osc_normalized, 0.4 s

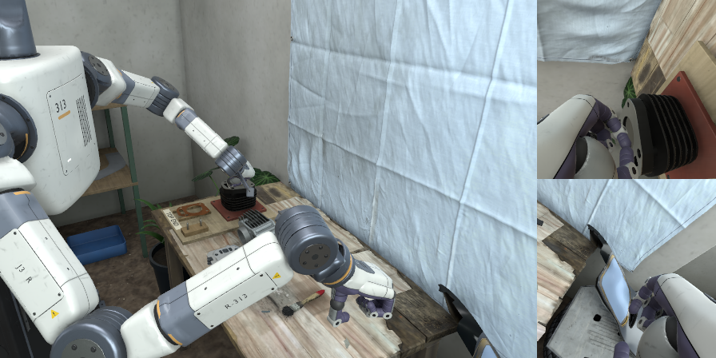R 649 -255 253, 4 1 -100, 92 40 5, 22, tips 16 21 107, 17 73 108, 6 44 74, -10 40 66, -22 39 60. L 392 518 121, -45 49 -74, -72 -69 -3, 0, tips 17 -39 106, 20 -51 108, 7 -43 69, -10 -41 61, -21 -40 55. Base. Camera 499 -807 764, 0 91 -42, 100 -1 0

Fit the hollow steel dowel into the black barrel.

[0.000, 0.000, 0.000, 0.000, 0.000, 0.000, 0.53, 0.000, 0.000, 0.000, 0.000, 0.000, 0.000, 0.000, 0.000, 0.000, 0.000, 0.000, 0.000, 0.000, 0.000, 0.000, -0.013, 0.008, 0.020, -0.243, -0.327, 0.112, 0.99, 0.000, 0.000, 0.000, 0.000, 0.000, 0.000, 0.000, 0.000, 0.000, 0.000, 0.000, 0.000, 0.000, 0.000, 0.000, 0.000, 0.000, 0.000]
